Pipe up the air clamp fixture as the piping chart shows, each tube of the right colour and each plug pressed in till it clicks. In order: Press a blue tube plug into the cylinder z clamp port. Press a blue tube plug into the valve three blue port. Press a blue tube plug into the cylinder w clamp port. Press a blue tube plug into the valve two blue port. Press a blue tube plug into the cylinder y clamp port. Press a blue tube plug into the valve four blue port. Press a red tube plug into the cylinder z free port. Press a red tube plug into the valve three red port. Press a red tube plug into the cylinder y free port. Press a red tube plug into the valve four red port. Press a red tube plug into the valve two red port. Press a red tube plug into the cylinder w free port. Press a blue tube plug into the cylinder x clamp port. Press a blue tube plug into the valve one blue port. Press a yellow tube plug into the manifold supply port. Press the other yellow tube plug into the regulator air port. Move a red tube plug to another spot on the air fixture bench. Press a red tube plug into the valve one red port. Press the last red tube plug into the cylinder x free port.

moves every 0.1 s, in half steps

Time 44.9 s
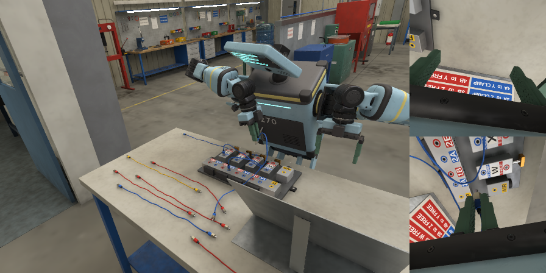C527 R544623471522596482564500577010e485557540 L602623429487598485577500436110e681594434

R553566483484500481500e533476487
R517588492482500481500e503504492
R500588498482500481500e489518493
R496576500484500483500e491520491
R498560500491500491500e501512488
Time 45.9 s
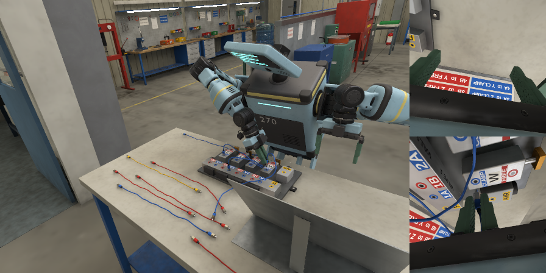C527 R551649469538587468564500577010e489558535 L602623429487598485577500436110e681594434

hold
R500510500500500496500
R498520500499500494500
R498520500
R498516500e507498493
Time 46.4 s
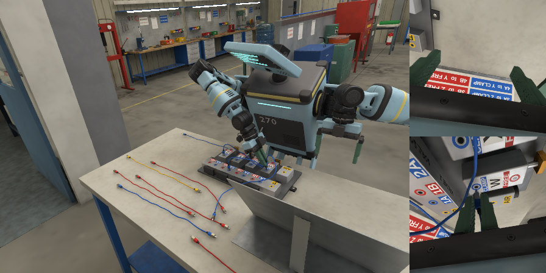C527 R551652469541586468564498577010e488560534 L602623429487598485577500436110e682594434

R502516502e515494491
R502518502e515494491
R500520500e513498489
R500522500500500500500e513500487
R500526500e515502485
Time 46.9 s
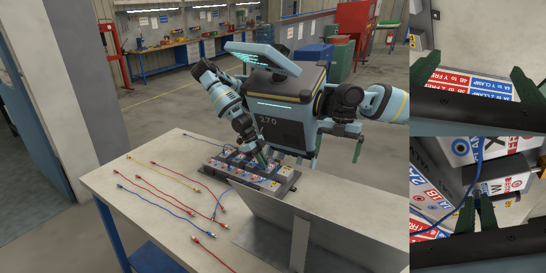C527 R551656469541585467564499577010e491559532 L602623430487598485577500436110e681594434

R500530500e517502482
Re513502487
R500524500
hold
hold
R500510500502500502500
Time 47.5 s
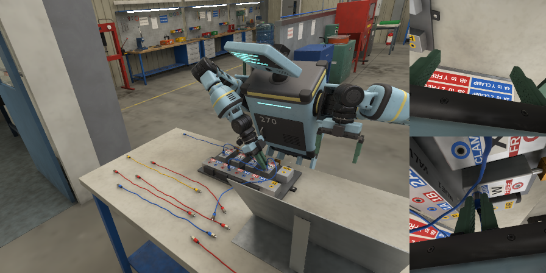C527 R551656469542584466564499577010e491559531 L602623430487598485577500436110e682594434

R500498500500500500500e512488501
R500496500
hold
hold
hold
hold
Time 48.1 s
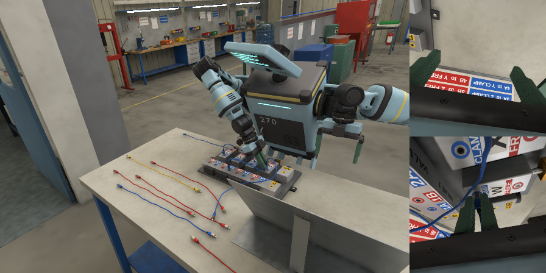C527 R551656469541585466564499577010e493557531 L602623429487598485577500436110e681594434

R500498500500500500512
hold
hold
R500502500
hold
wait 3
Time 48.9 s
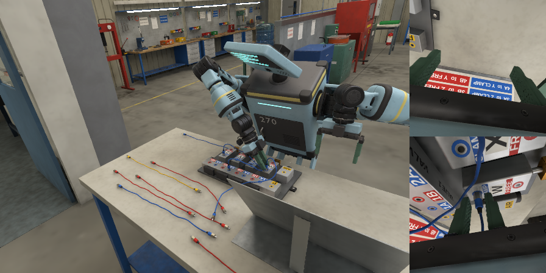C527 R551656469541585466564499577022e493557532 L602623429487598485577500436110e681594434

R495488507
R487474511
R479462516
R476454520
R472444523
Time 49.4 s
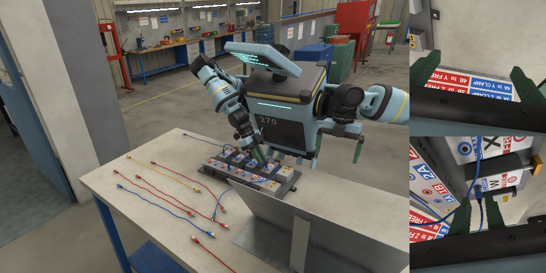C527 R547648472541585466564499577022e488554539 L602623429487598485577500436110e682594434

R470438525
R468434527
R468434527500498502500
R466436523497490510500
R466442519496480520523e484494548
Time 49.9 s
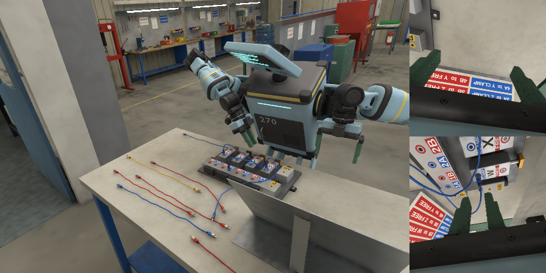C527 R539631479540585466562502579022e481550557 L602623429487598485577500436110e682594434

R460448506494474525500e477512530
R451456490492472525500e469528515
R444472475492472525500e470538497
R441484463492474527500e474542480
R442494459494474527500
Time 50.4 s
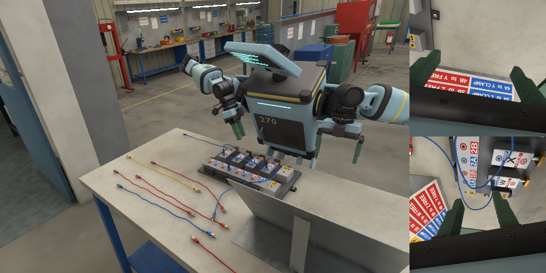C527 R525620476527591468537520591045e474558559 L602623429487598485577500436110e682594434

R442496457492474527500
R442498457492474527500
R442496457492474527500
R442498457492474525500
R444500455492474525500
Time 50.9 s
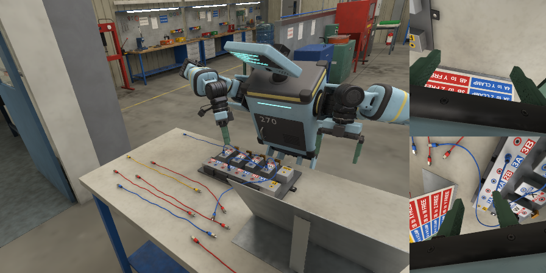C527 R510619464513593467507532594045e474561553 L602623429487598485577500436110e682594434

R446500453492474527500
R451498448492474527500
R457498444490474527500
R461500441490474527500
R468498437492474527500
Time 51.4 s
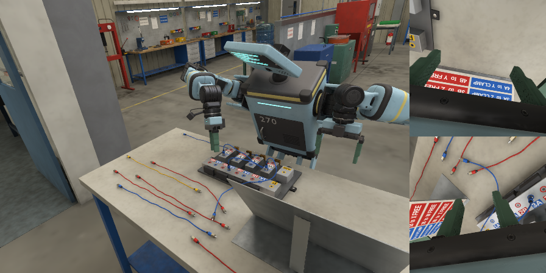C527 R497619449499592461475538589045e476564544 L602623429487598485577500436110e682594434

R476498434492474527500
R482502431492474525500
R488508433492474525500
R490520435490474527500
R493534442490474527500e521518464
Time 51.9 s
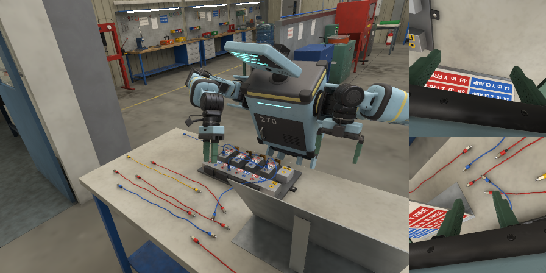C527 R492621431488587453445534577045e483569532 L602623429487598485577500436110e682594434

R496548454490474525500e514520473
R497558466490472525500
R498566478492472527500
R501566486492474527500
R501568492492474525500
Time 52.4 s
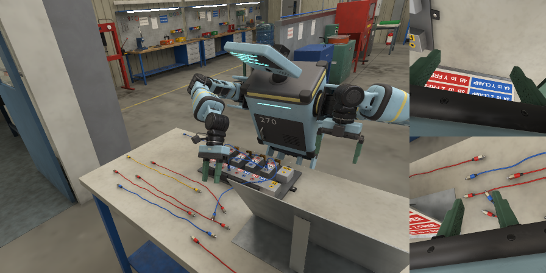C527 R492636422481580443421523557045e484575527 L602623429487598485577500436110e681594434

R501570494492472525500
R499568494492472525500
R502566496492474525500
R504556496492474525500e488536495
R504550498492476525500e486542499 Le500500500
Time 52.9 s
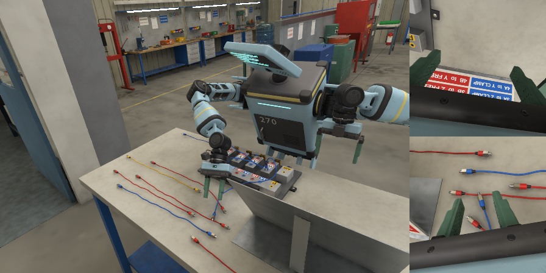C527 R492654420480570432406506534045e482584525 L602623429487598485577500436110e681594434

R500542498495484514500
R500538498499494506500
R498522498
hold
R500498500
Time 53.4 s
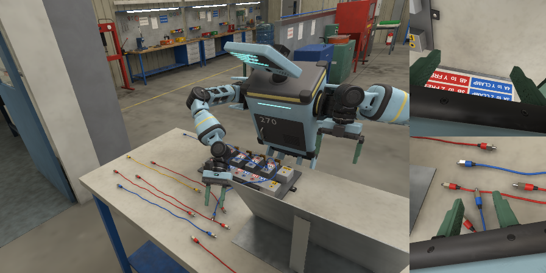C527 R492662420479567429404499527045e481590524 L602623429487598485577500436110e681594434

hold
R500504498500500500480
R497520486496498500500
R498536474494494501500
R498536480
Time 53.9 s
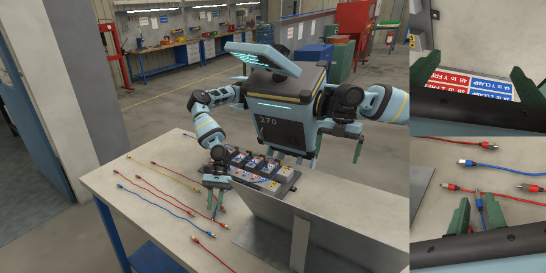C527 R492666417481566427403500525025e482595523 L602623429487598485577500436110e681594434

R499526492
R500516500498500500500
R500510502
hold
hold
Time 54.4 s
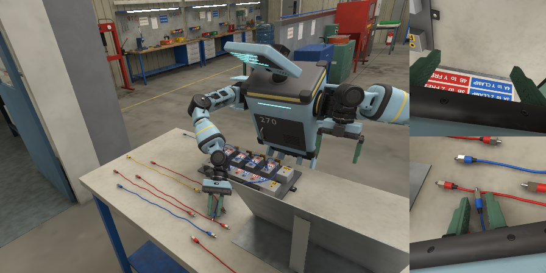C527 R492670416481564426403500525025e481599522 L602623429487598485577500436110e681594434

R500504500
R500504500500500498474
hold
hold
hold
hold
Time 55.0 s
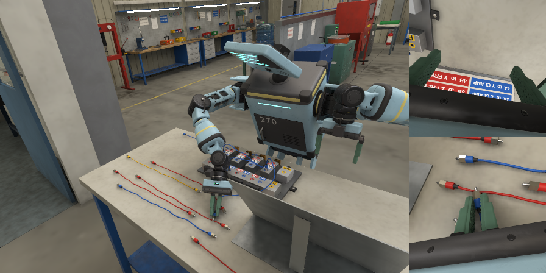C527 R492670416482564426403501525010e481599522 L602623429487598485577500436110e681594434

hold
R498482502e504476500
R500460504502502500500
R502444504507508489500
R503446506514518479500
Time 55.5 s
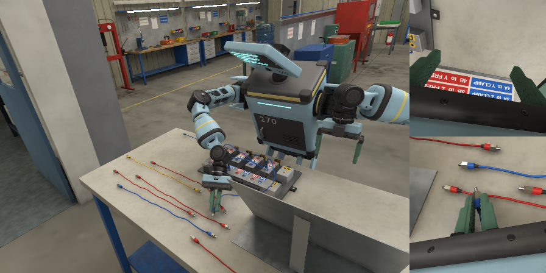C527 R492663417482567428404503527010e482592523 L602623429487598485577500436110e682594434

R502434504516520475500
R507430505516520475500
R505424508516520475500
R507426509518520474500
R507426509518520472500
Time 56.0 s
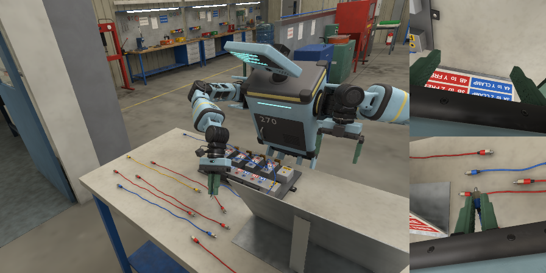C527 R493644419487581442414519547010e484582524 L602623429487598485577500436110e682594434

R509428509516520473500
R509428511516520475500
R511428513516520475500
R514430517516520475500
R514430521518520474500
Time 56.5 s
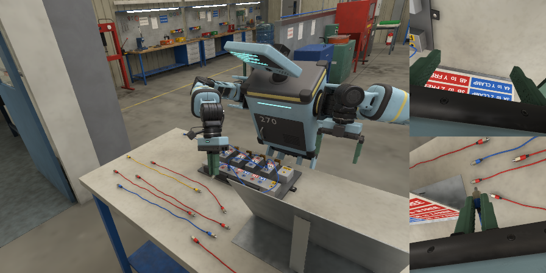C527 R496624422498590457430530565010e488577523 L602623429487598485577500436110e682594434

R518432526518520474500
R525440532516520475500
R532448539516522475500
R536456547516520475500
R541468553516520475500e488474525
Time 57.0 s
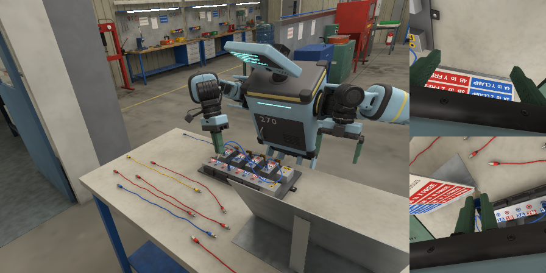C527 R504609432514595470452533582010e490570524 L602623429487598485577500436110e682594434

R545480558518520472500
R548492560518520472500
R548500560516520473500
R548508562516520475500
R548514562516518475500
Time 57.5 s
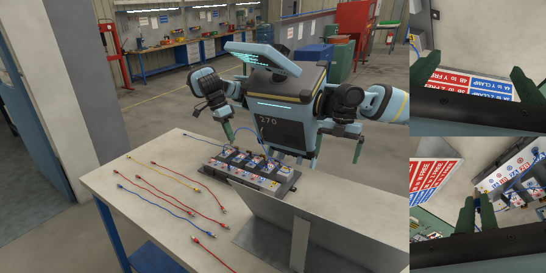C527 R516607449532593480476528593010e482567534 L602623429487598485577500436110e682594434

R547526558518518472500
R541538551518520472500
R529554536516520473500
R516568521516520475500e471540515
R507576509518520474500e476544506
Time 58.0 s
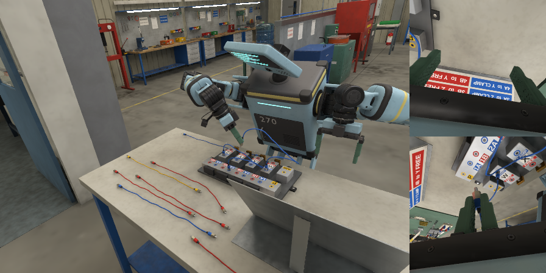C527 R525618460550585487500515599010e473574541 L602623429487598485577500436110e682594434

R502578504516520475500
R502578502516520475500
R502580504516518475500
R500568502509510485500
R500558500502504496500
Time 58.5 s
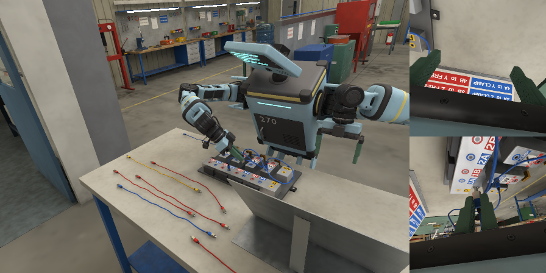C527 R526639461566575489517499599010e468588541 L602623429487598485577500436110e682594434

R500546500
R500540502
R498530502
R500524500
R500512500
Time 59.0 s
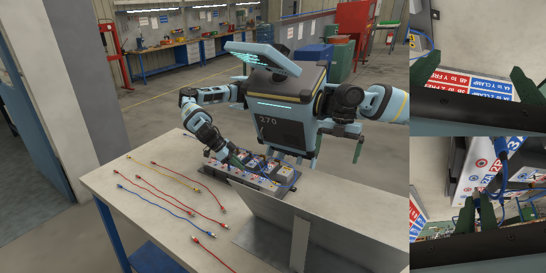C527 R525649461566575488518500598010e467593540 L602623429487598485577500436110e682594434

hold
hold
hold
hold
hold
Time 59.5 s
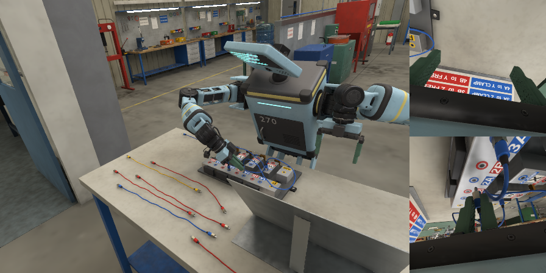C527 R526649461566575488518500598010e467594540 L602623429487598485577500436110e682594434

hold
hold
R502506498500500496500
R502514498499500494500
R502518498
